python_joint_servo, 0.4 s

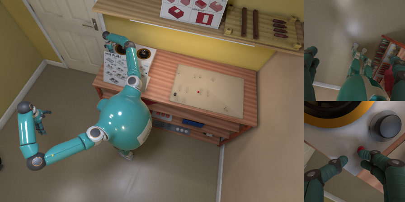R joints 92 77 -101 57 -67 77 28, 505 -546 955, -1 -2 -100, -83 55 0, 20, tips 0 -20 145, 12 15 144, -12 19 147. L joints 110 91 -70 109 -62 107 -15, 359 322 1188, 0 0 -100, 47 -88 0, 126, tips 0 75 145, 12 -74 147, -12 -74 147. Torso joints 484. Base. Camera -421 355 2313, 20 -42 -89, -87 -49 3
right.servo_j([1.598, 1.346, -1.763, 0.998, -1.170, 1.339, 0.491])
right.gripper.move(0.020)
right.move_thumb(0.000, -0.020, 0.145)
right.move_index(0.012, 0.015, 0.144)
right.move_middle(-0.012, 0.019, 0.147)
left.servo_j([1.923, 1.583, -1.229, 1.894, -1.074, 1.864, -0.257])
left.gripper.move(0.126)
left.move_thumb(0.000, 0.075, 0.145)
left.move_index(0.012, -0.074, 0.147)
left.move_middle(-0.012, -0.074, 0.147)
torso.move(0.484)
base.move(0.000, 0.000, 0.000)

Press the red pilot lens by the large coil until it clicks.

right.servo_j([1.657, 1.402, -1.754, 1.111, -1.200, 1.359, 0.560])
right.gripper.move(0.033)
right.move_thumb(0.000, -0.023, 0.145)
right.move_index(0.012, 0.034, 0.152)
right.move_middle(-0.012, 0.021, 0.147)
left.servo_j([1.930, 1.591, -1.223, 1.899, -1.070, 1.868, -0.254])
